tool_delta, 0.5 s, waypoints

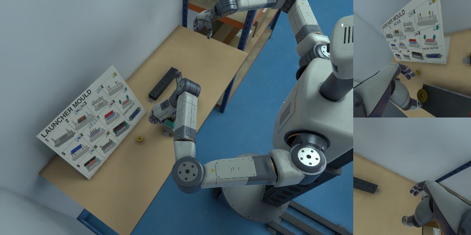R 129 802 974, 0 100 0, -69 0 73, 67, tips 15 6 124, 24 88 125, 7 88 125, -10 40 66, -21 39 60. L -62 901 534, 1 100 0, 98 -1 22, 65, tips 14 -4 124, 24 -84 125, 6 -84 125, -10 -40 66, -21 -39 59. Base. Camera 1045, 0 86 51, 100 0 0

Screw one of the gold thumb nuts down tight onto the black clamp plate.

R501501501500500500501t500500500i500500500m500500500r500500500l500500500 L530491501500502500490t503490500i500500500m500499500r500500500l500500500 B499500500
